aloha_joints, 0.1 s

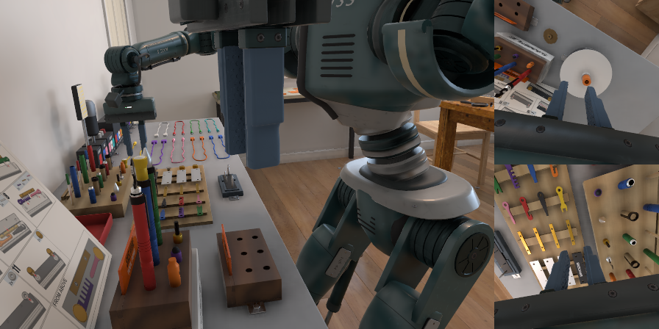R joints 98 63 -105 105 -88 82 -39, 440 -314 129, -2 0 -100, 98 -17 -2, 23. L joints 126 74 -106 111 -74 103 -137, 381 356 291, 1 -1 -100, -9 100 -1, 27. Torso joints 390. Base. Camera 461 588 354, -30 -90 -30, -94 33 -5
[2.203, 1.288, -1.853, 1.941, -1.288, 1.795, -2.392, 0.25, 1.716, 1.096, -1.840, 1.832, -1.532, 1.429, -0.674, 0.21, 0.390, 0.000, 0.000, 0.000]

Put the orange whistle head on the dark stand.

[2.204, 1.287, -1.852, 1.939, -1.287, 1.797, -2.392, 0.25, 1.748, 1.144, -1.891, 1.714, -1.515, 1.412, -0.863, 0.21, 0.389, 0.000, 0.000, 0.000]
